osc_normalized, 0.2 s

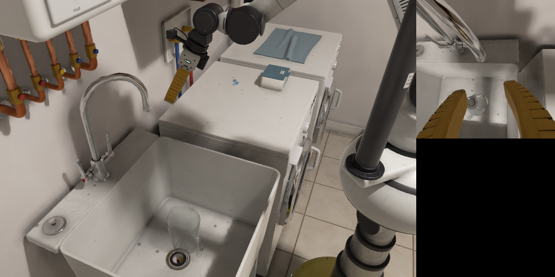R 437 535 581, 18 39 -90, 85 -53 -6, 61. Camera -470 759 1142, 73 -27 -62, -35 -94 0

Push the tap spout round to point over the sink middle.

[0.122, 0.153, -0.088, 0.042, -0.062, 0.143, -0.08]
